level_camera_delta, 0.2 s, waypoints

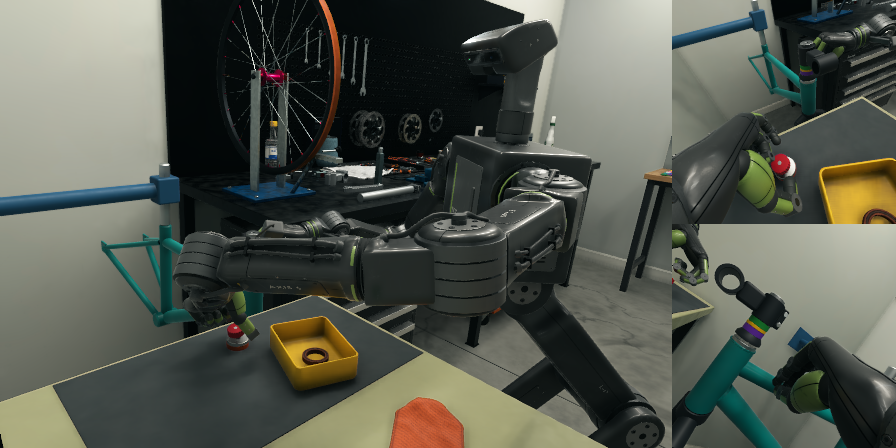R -156 397 982, -61 70 -38, -60 -72 -36, 0, tips 14 41 124, 21 51 126, 4 50 125, -12 51 122, -28 53 109. L -129 376 663, 34 89 30, 61 3 -79, 30, tips 17 -16 107, 16 -78 108, 6 -44 75, -10 -40 66, -22 -39 60. Base. Camera 414, 2 28 96, 100 -6 0

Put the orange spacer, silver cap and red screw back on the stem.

R500500500500500500500t500502499i499497499m500499500r500500500l500501500 L489511495500500500501t500500500i500500500m500500500r500500500l500500500 B500500500
